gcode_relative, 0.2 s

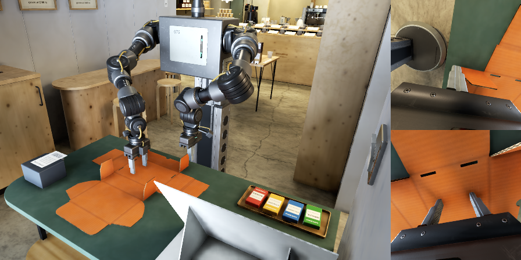R 520 15 15, 0 0 -100, -100 -1 0, 64. L 360 178 40, -1 0 -100, 100 1 -1, 0. Base. Camera 1262 775 672, -77 -49 -42, -55 84 2

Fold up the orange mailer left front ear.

T1 G91 G1 X0.0 Y0.0 Z0.0 A0.0 B0.0 C0.0 S64.0
T2 G91 G1 X12.6 Y-0.5 Z18.5
